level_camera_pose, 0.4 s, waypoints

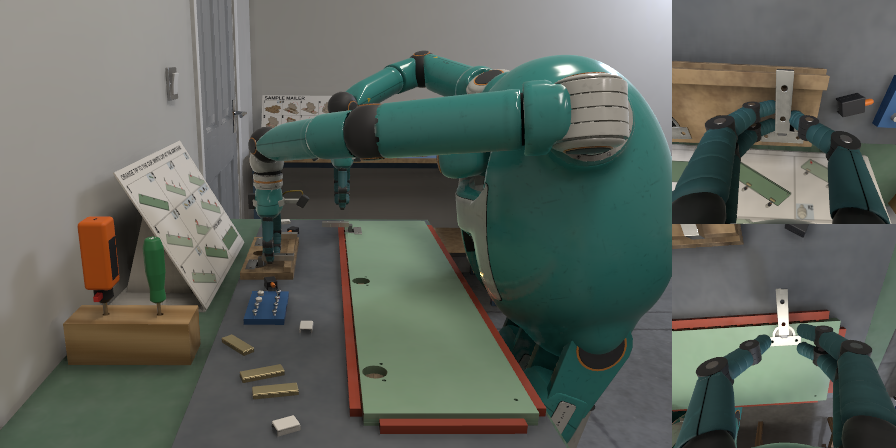R 18 345 1432, 1 100 3, -1 -3 100, 28, tips 0 -23 145, 12 22 146, -12 22 146. L -136 402 1176, 1 100 0, 1 0 -100, 10, tips 0 13 145, 12 -15 146, -12 -15 146. Base. Camera 461, 0 27 96, 100 -1 0
R505586608501600503499497600028t500500500i500500500m500500500 L466600544501600500501500400010t500500500i500500500m500500500 B500500500

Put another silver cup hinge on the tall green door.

L468591540500600500488500401000t500480490i500515493m500515493
